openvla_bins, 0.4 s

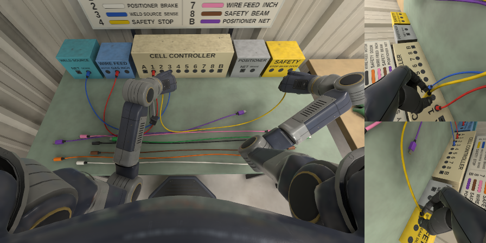R 443 -149 635, 42 -26 87, -91 -20 37, 2, tips 15 36 124, 15 61 126, 6 45 64, -11 43 57, -22 42 52. L -85 -153 638, -35 -29 89, -92 25 -29, 2, tips 14 -35 125, 16 -59 127, 7 -45 63, -10 -43 56, -22 -42 51. Base. Head 0 63. Camera 620, 0 -45 -89

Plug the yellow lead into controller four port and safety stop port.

137 99 176 122 110 80 0 128 133 126 129 123 126 128 128 127 128 128 128 128 128 127 177 105 170 119 146 176 0 128 128 128 128 128 128 128 128 128 128 128 128 128 128 128 128 128 128 128 128
